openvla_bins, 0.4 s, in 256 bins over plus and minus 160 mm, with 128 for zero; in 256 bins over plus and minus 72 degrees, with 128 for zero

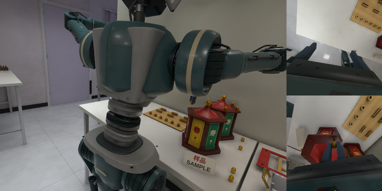R 276 27 838, -10 96 27, -1 -28 96, 17. L -141 -219 1028, -8 96 28, 81 22 -54, 110. Base. Camera 463, 9 -96 -27

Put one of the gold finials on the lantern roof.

126 146 133 128 128 128 0 128 128 128 128 128 128 255 128 128 128
